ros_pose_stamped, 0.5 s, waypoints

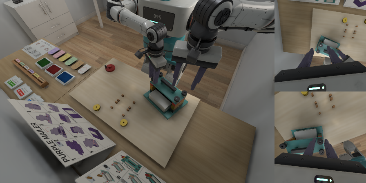R 409 150 160, 0 0 -100, -52 -86 0, 39. L 469 322 290, 0 0 -100, 28 -96 0, 60. Base. Camera 818 380 681, -45 -39 -81, -60 80 -5
right_pose: {position: {x: 0.4092, y: 0.1505, z: 0.1605}, orientation: {x: -0.963, y: 0.268, z: 0.000, w: 0.000}}
right_gripper: {position: 0.0395}
left_pose: {position: {x: 0.4695, y: 0.3215, z: 0.2904}, orientation: {x: 0.990, y: 0.144, z: 0.000, w: 0.000}}
left_gripper: {position: 0.0597}
base: {forward: 0.0000, left: 0.0000, turn_left: 0.000}

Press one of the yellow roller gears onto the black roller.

right_pose: {position: {x: 0.4103, y: 0.1489, z: 0.1796}, orientation: {x: -0.963, y: 0.270, z: 0.000, w: 0.000}}
left_pose: {position: {x: 0.4695, y: 0.3215, z: 0.2903}, orientation: {x: 0.990, y: 0.144, z: 0.000, w: 0.000}}
base: {forward: 0.0000, left: 0.0001, turn_left: 0.000}
